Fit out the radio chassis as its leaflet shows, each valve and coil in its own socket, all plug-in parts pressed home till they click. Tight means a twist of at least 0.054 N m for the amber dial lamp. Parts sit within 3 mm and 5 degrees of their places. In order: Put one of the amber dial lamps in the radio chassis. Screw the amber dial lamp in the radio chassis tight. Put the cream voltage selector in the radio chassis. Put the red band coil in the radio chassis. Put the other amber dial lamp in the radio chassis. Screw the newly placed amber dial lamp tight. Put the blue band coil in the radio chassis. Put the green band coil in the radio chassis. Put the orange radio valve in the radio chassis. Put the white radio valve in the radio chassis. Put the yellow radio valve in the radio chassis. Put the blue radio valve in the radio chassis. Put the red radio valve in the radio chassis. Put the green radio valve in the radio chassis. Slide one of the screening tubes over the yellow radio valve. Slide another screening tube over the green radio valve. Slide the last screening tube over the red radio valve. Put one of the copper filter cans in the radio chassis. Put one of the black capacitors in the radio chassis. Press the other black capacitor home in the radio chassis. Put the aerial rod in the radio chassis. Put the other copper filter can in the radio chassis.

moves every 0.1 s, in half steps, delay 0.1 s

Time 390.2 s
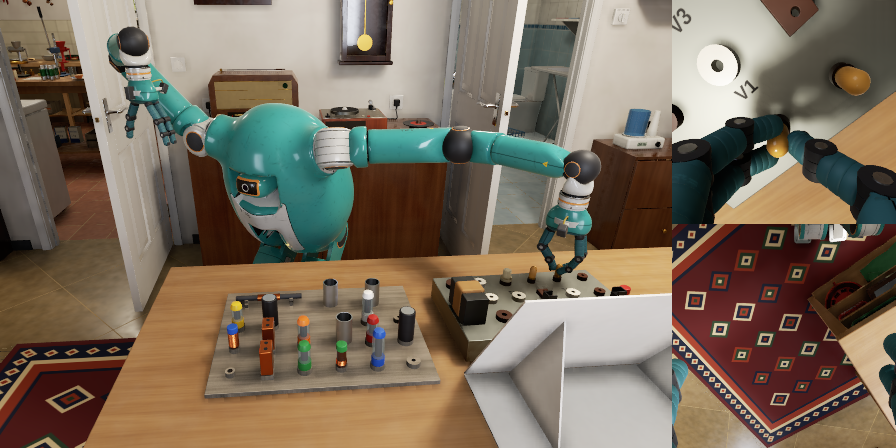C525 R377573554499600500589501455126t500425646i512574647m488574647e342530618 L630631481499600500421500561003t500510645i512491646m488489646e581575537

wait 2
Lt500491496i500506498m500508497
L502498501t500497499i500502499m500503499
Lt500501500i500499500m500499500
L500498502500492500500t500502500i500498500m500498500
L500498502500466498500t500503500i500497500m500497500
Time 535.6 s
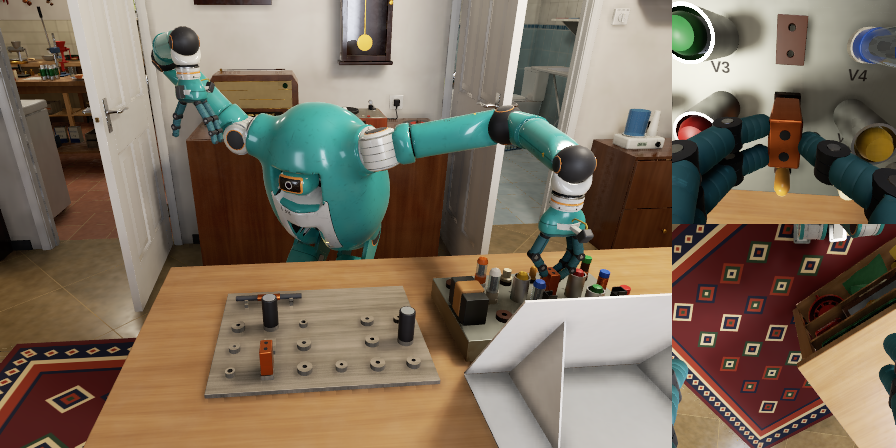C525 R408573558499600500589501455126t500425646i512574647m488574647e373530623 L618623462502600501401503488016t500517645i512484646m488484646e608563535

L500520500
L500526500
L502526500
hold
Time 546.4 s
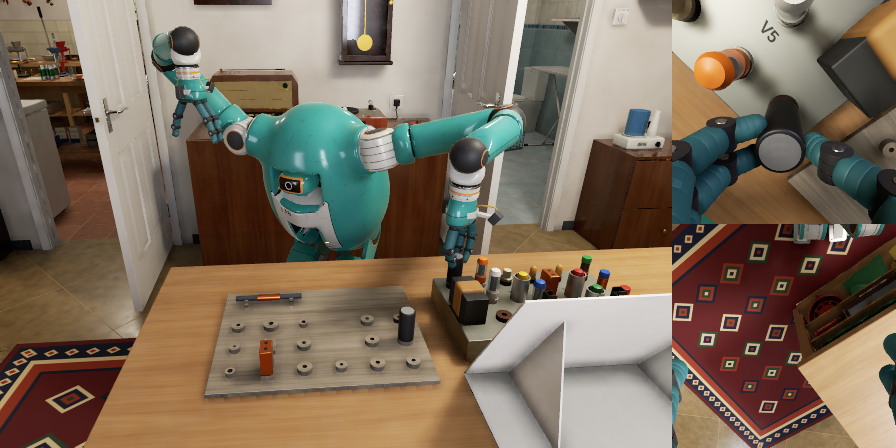C525 R407573558499600500589501455126t500425646i512574647m488574647e373530623 L570622472501600501439501421022t500519644i512481646m488480646e608562534

hold
L500512500
L500516500
L500520500
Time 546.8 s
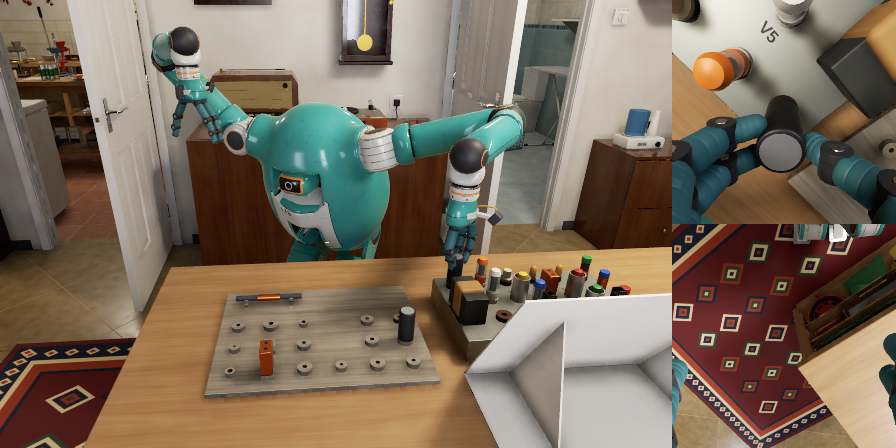C525 R407573558499600500589501455126t500425646i512574647m488574647e373530623 L570622472501600501439501421022t500519644i512481646m488480646e608562534

L500522500
L500522500
Lt500477490i500517494
hold
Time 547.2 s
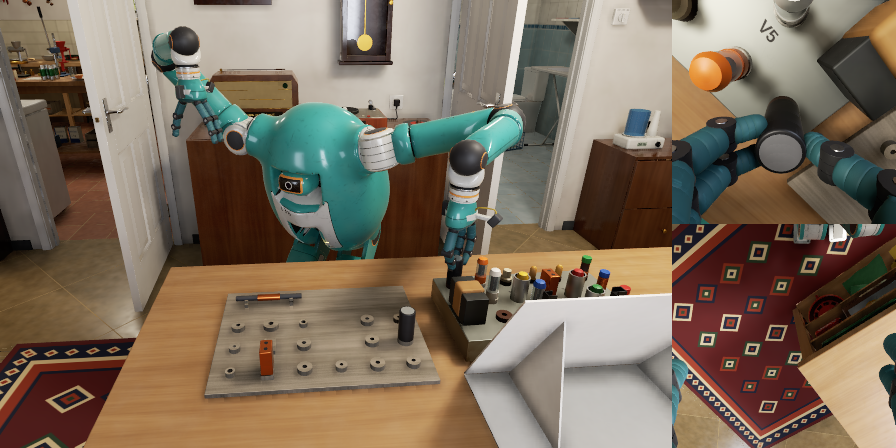C525 R407573558499600500589500455126t500425646i512574647m488574647e373530623 L569623472501600501439501421022t500519644i512481645m488481646e608561534

L500514500
L500506500
L500502500
L500502500
hold
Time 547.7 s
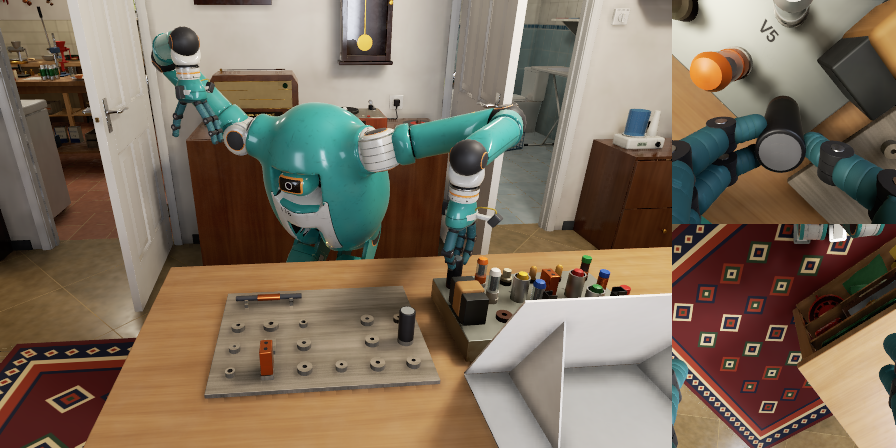C525 R407573558499600500589501455126t500425646i512574647m488574647e373530623 L569622472501600501439502421022t500519644i512481646m488480646e607561534

hold
L500502500t500488496i500509497m500510497
L500500500t500499500i500501500m500501500
Lt500501500i500499500m500499500
L500500500t500502500i500497500m500497500
Lt500503500i500496500m500497500
L500498500t500503500m500497500
L500490500e501506498
L500480500t500502500i500498500m500498500e502506500
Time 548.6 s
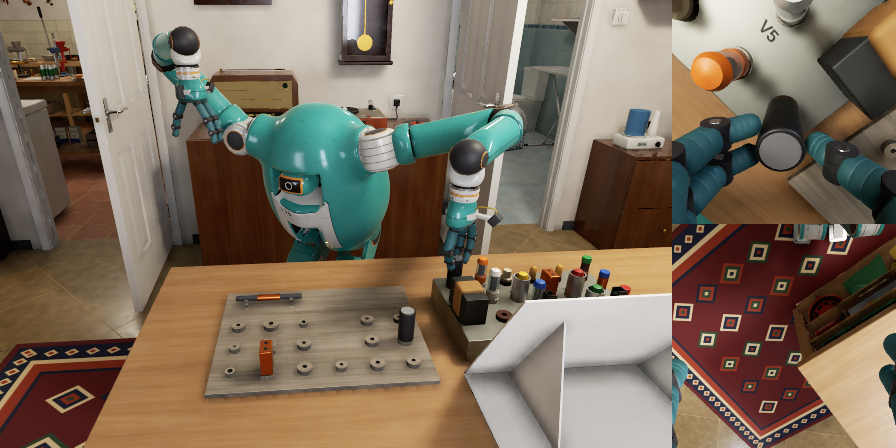C525 R408573558499600500589501455126t500425646i512574647m488574647e373530623 L570622472501600501439502421030t500524645i512476646m488476647e607561534

L499464496t500502500m500498500e501504498
L494454491t500502500
L472462468
L452478446500502500500i500499501
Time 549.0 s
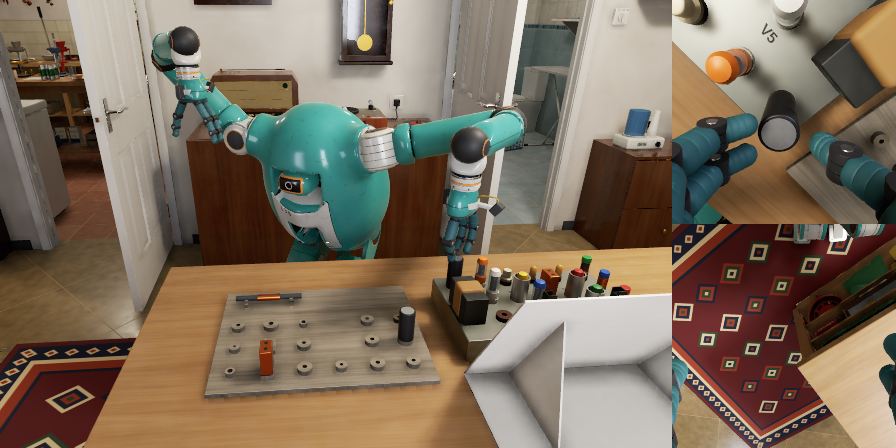C525 R408573558499600500589501455126t500425646i512574647m488574647e373530623 L569615471501600501439501421035t500526645i512475646m488474647e607562533

L441494432t500501501
L440506430
L441514432498500500500t500501500
L441516432498502500500
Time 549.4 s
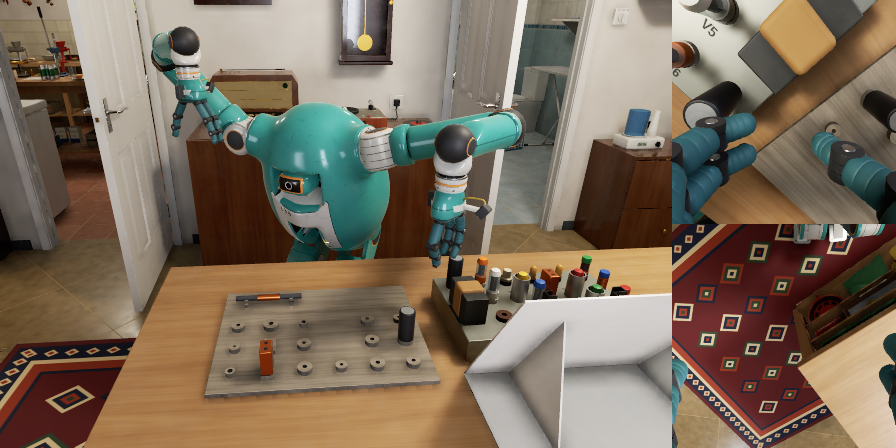C525 R407573558499600500589501455126t500425646i512574647m488574647e373530623 L557613457501600502438502422037t500527646i512473647m488474647e600561516

L441520434498502500500
L444524435
L452528446
L464530459498502500500
